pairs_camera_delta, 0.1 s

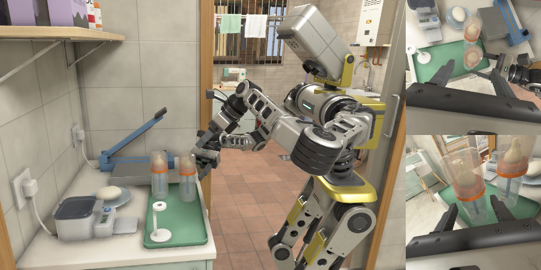R -40 138 992, -48 56 -68, -86 -16 48, 69. L 6 15 905, -60 66 45, 35 -29 89, 76. Camera 529, 1 -95 -31

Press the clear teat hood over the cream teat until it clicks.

R: position x=+20 y=-25 z=+28 rotation rx=+0.0 ry=+0.0 rz=-0.1 | L: position x=+17 y=-17 z=-12 rotation rx=+0.0 ry=+0.0 rz=-0.2
